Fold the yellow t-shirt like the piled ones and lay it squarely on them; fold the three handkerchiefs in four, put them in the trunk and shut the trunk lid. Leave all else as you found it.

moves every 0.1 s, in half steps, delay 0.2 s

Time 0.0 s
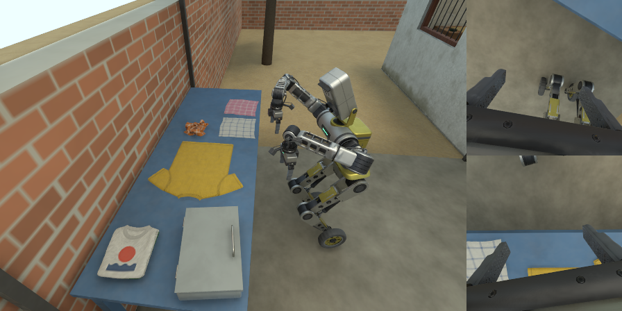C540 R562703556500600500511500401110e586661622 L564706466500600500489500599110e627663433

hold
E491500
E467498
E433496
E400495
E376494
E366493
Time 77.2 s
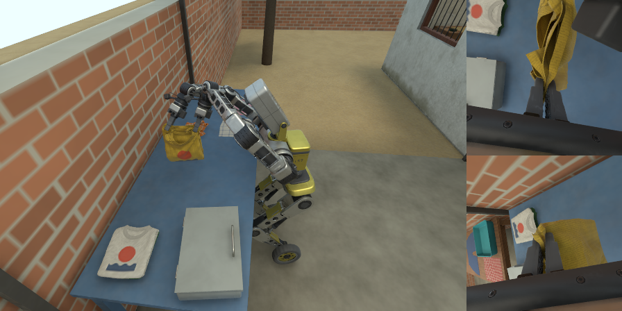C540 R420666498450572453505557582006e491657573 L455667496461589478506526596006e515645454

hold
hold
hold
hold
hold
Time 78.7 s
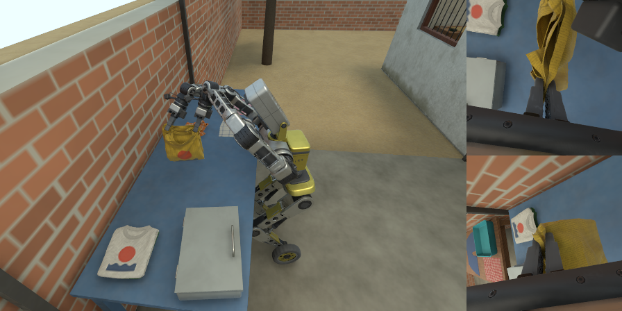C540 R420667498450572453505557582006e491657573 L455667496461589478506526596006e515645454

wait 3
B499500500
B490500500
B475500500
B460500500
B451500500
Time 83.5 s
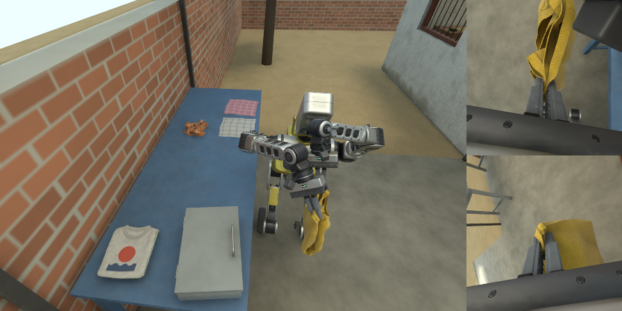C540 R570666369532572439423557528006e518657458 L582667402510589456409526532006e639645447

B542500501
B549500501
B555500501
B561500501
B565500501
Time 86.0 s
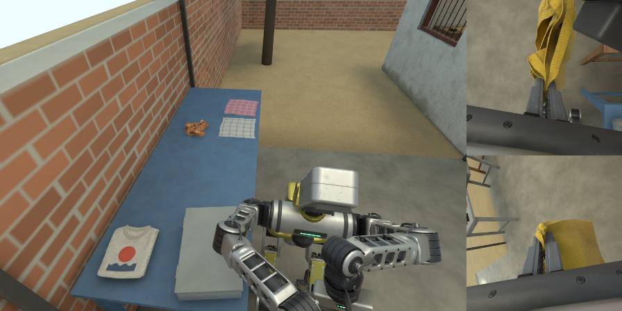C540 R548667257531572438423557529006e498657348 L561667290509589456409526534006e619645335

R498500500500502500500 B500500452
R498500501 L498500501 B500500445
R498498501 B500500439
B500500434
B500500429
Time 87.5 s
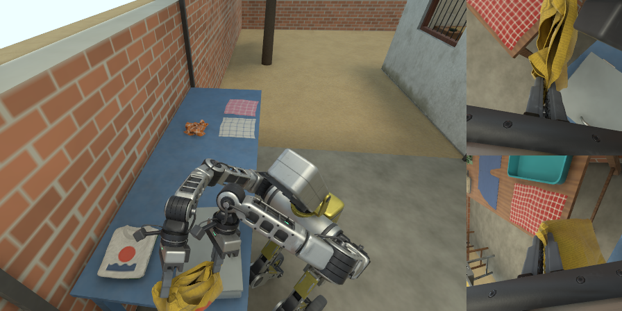C540 R455667317480572434464557574006e480657417 L486667332477589462457526587006e560645325

B500500428
B500500433
B500500438
R501500498 B500500443
B500500449
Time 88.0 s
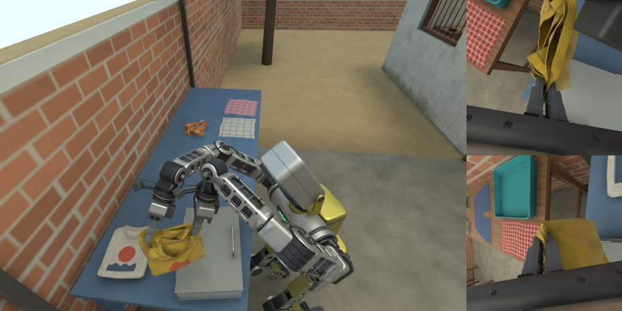C540 R435667354462572442486557581006e488657444 L470667360467589470483526595006e538645333

B500500457
B500500464
R500500498 B500500472
B500500479
R500500498 L500500498 B500500488
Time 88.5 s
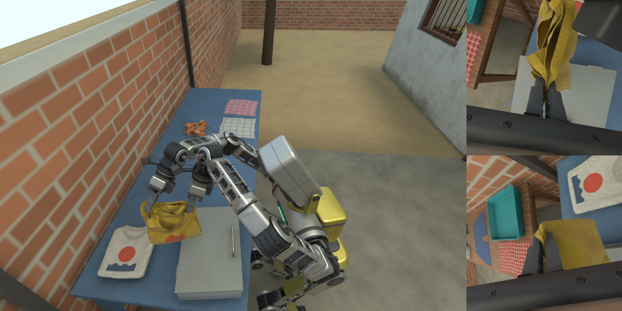C540 R429667381453572450501557582006e496657459 L464667380462589476501526597005e526645341

R500500498 L501500496
hold
hold
hold
hold
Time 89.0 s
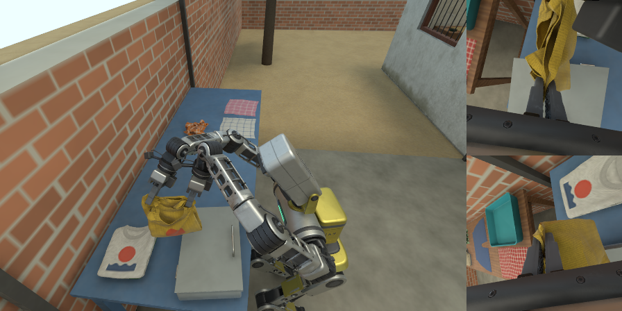C540 R428667386451572452504557582006e499657462 L463667384461589478505526597005e524645343

hold
R500500500
hold
hold
hold
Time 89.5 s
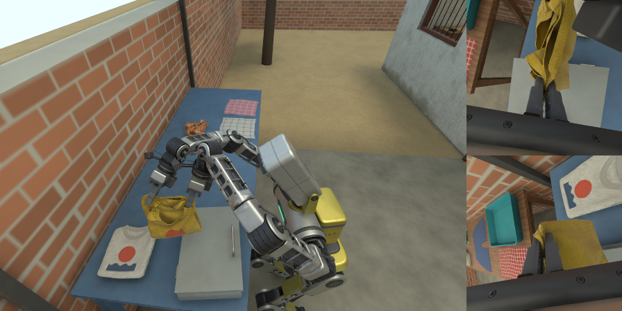C540 R428667386451572452504557582006e499657462 L463667384461589478505526597005e524645343

hold
hold
hold
B501500500
B510500501
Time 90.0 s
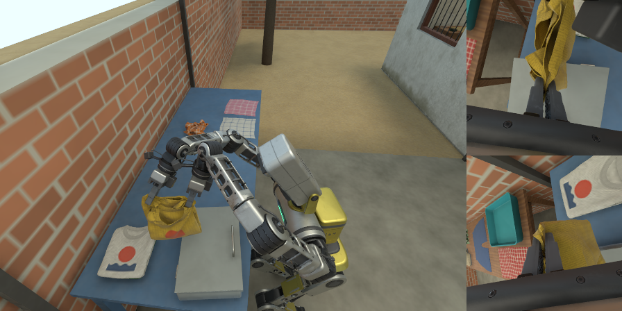C540 R428667386451572452504557582006e499657462 L463667385461589478505526596005e524645343

B524500503
B539500505
B545500506
B542500506
B530500504
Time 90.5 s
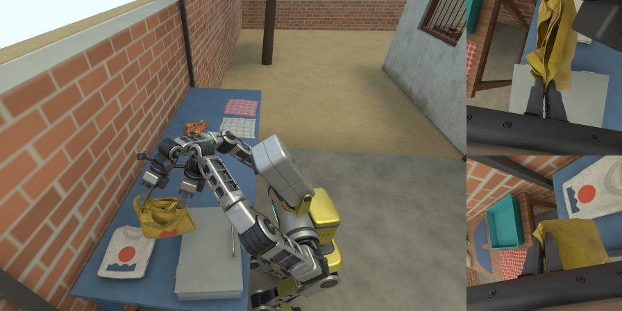C540 R419666384451572452503557582006e489657460 L454667383461589478504526597005e515645341

B513500502
hold
R498504502 L498502500500500500500 B496500499
B492500498
B492500499
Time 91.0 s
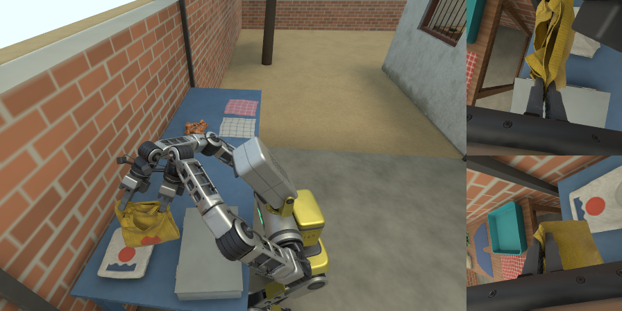C540 R407667380452572451502557582006e476657457 L442667380462590477503526597005e503645339

R504496501
hold
hold
hold
hold
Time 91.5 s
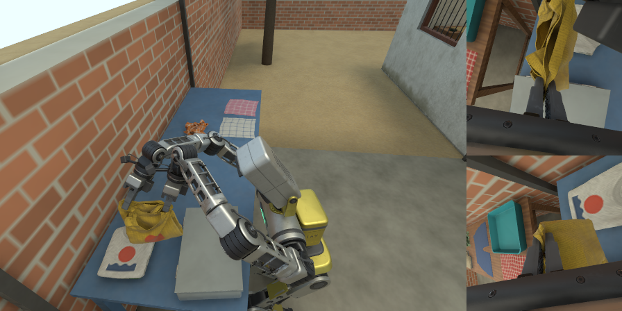C540 R409667381451572451503557582006e479657458 L444667380462590477503526597005e506645340

hold
hold
hold
hold
hold
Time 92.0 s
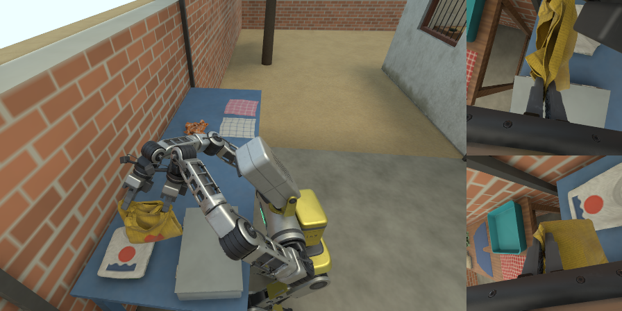C540 R409667381451572451503557582006e478657458 L444667380462590477503526597005e505645340

hold
hold
hold
hold
hold
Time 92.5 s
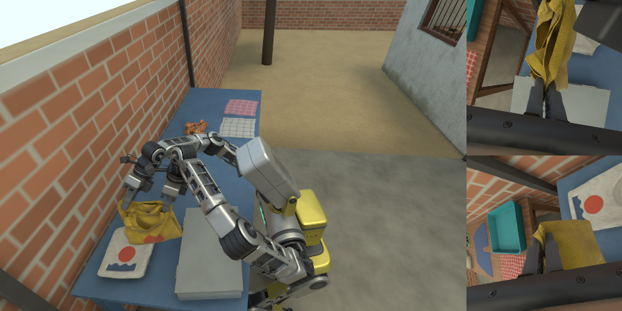C540 R409667381451572451503557582006e478657458 L444667380462590477503526597005e505645340

hold
R493502495498500502500 L494500497
R485502490494500501500 L485502492498500502500
R476504484492502503500 L476506486495500503500
R470506482489502505500 L470506484495500503500
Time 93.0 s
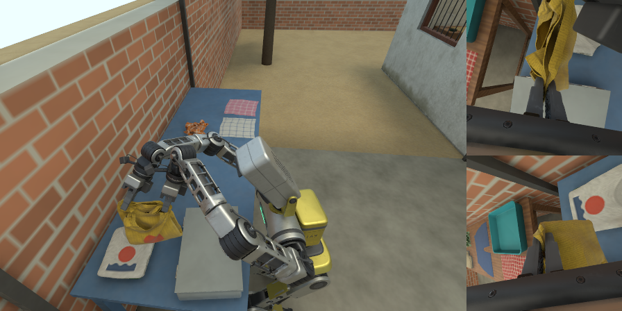C540 R408667381451572450502558581006e478657458 L443667380462590477503526597005e505646340

R465508479487504506500 L464508481495502505500
R463510479487504506500 L463510479495502505500
R461512478487504506500 L463512479493502505500
R461514478485504506500 L463514479493502505500
R463514479485504506500 L462516481493502505500
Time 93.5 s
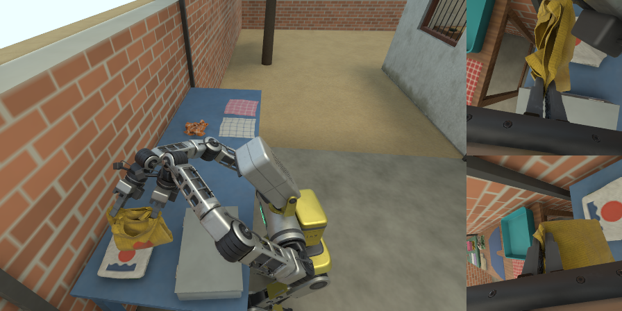C540 R399669375447564444502566575006e475661454 L434669375458587473502530595005e503648340

R464514481485506506500 L462514481495500505500
R464516481485506504500 L462516483495502505500
R462518483485504504500 L464516483493502505500e494508503
R464518483485504504500 L464518481493502505500
R466520485487504504500 L466518485495502505500
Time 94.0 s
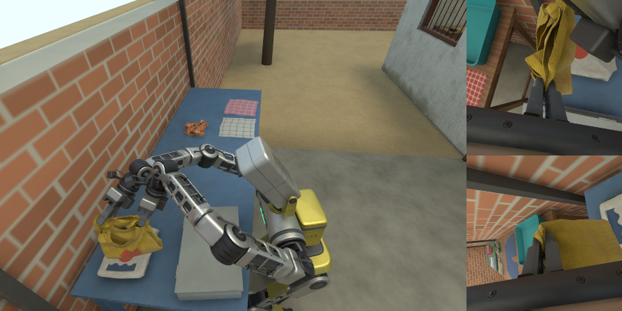C540 R389674370442553439501576565006e472667450 L424674369454583469502536593005e499651339

R466520483487504504500 L468522485495502505500
R466524483485506504500 L468524485493502505500
R466526485485506504500 L468526485493502505500
R465528487486504502500 L467526487493502505500
R467528487486504502500 L467530487495502503500
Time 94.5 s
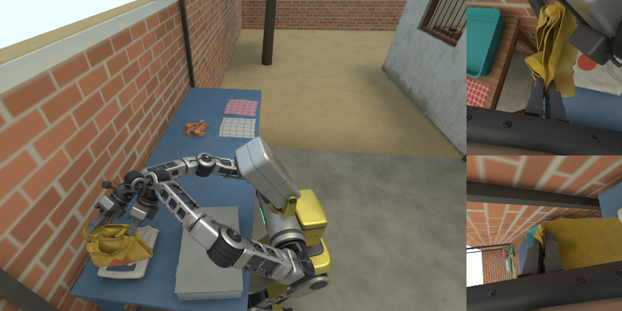C540 R380680365437543435501584555006e469675444 L415680365450579465502541591005e496655339

R469530488485504504500 L469530488495502503500
R471528488487504504500 L471528488493502505500
R475526490490504503500 L475526490495502505500
R481522491492502501500 L481522493495502503500
R486516496494502501500 L488516496498502502500
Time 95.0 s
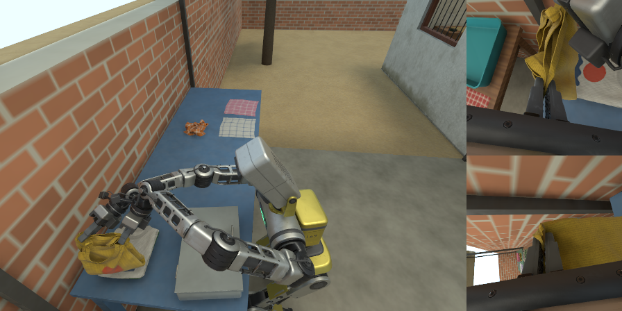C540 R371687362434533433501590544006e468684437 L406687362446575462501546589005e493660339

R494510497 L494508499
hold
R500500500
hold
hold
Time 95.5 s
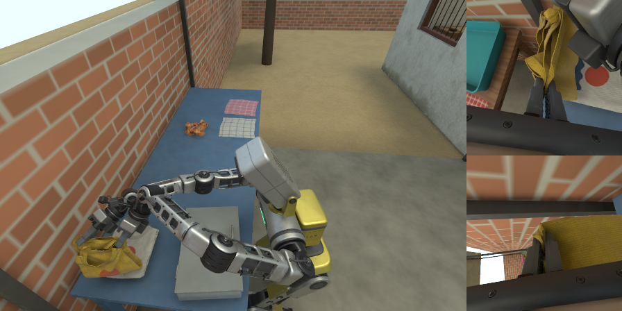C540 R369690361433531432501591541006e469688431 L404690361445574462502547588005e491662339

hold
hold
hold
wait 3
R498500498500504500500 L501502494498504500500e505492493
R498502498500510500500 L500504488498508500500
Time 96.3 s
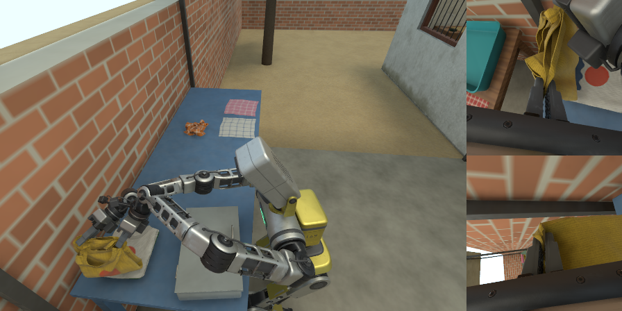C540 R369690361433531432501591541006e469688431 L404690361445574462502547588005e491662339

R501506496500514500500 L499508482500512500500
R500512500498516500500 L497512481500514500500
R500516500498516502500 L498516484500516500500
R499522504500514502500 L500520488500514500500
R499526504500508500500 L499524496
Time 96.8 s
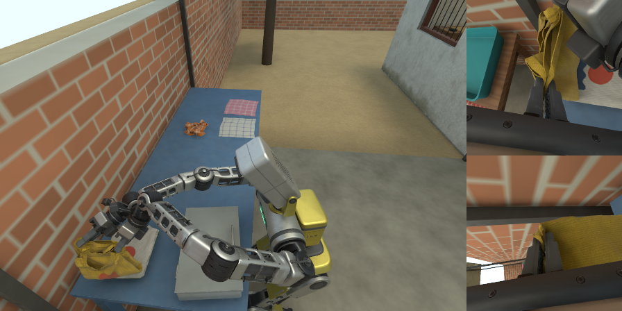C540 R369692361426530440505591540006e468686435 L404692357441574467510547587005e493661333

R501528506500504498500 L499528504
R500530514502502498500 L501530510500502500500
R499528518504500499500 L502530516
R501526522506498497500 L501526522502498498500
R500522526508496497500 L500522528
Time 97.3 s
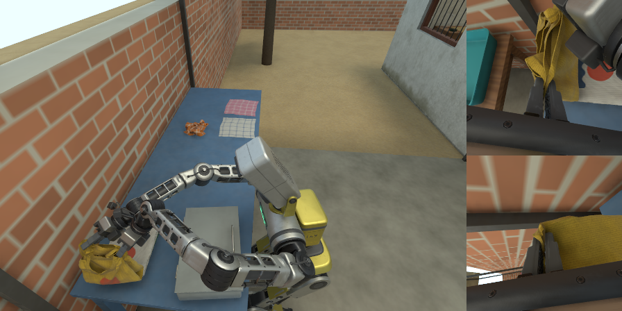C540 R369699363423531445507591542006e467684439 L404700357440574470515547587005e492663328

R502518529509492495500 L501518535505496497500
R502518531511490495500 L503516537506496497500e492502529
R501518533511490495500 L503516537506496497500
R501518533511492495500 L503516535506496497500
R502518531511492495500 L503520535507496495500
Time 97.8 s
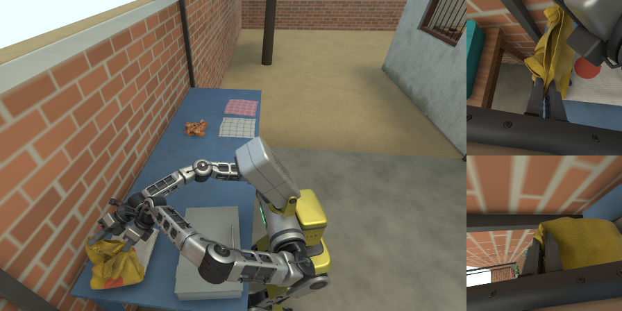C540 R369705371427538443507587550006e466685446 L404705366442577471513543589005e490665333

R502520531511492495500 L501518533506496497500
R500520528511494495500 L501518533506496497500
R500520528511494495500 L501520533506496497500
R500520528511494495500 L501520533506498497500
R500522530509494495500 L501520533506498497500
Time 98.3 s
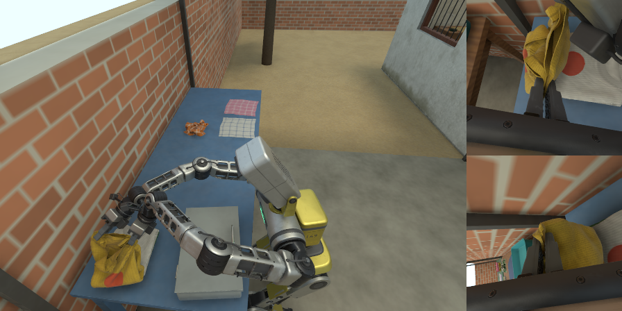C540 R370710379433547442506581558006e465688453 L404710375446580474511537592005e487668340

R502522529509494495500 L502522531507496497500
R502522529511494495500 L502522531506496497500
R500520526510494497500 L502522531508496497500
R501522524508494497500 L500522530508498497500
R501524524509494495500 L500522528508498497500
